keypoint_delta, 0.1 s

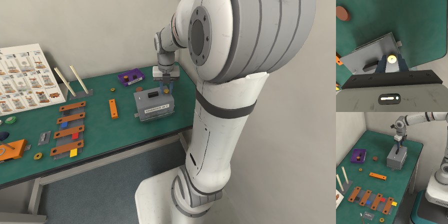R -8 432 497, 0 100 1, 100 0 4, 31. Camera 555, 0 77 64, 100 0 0

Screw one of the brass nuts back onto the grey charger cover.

R500500500531500502469500498
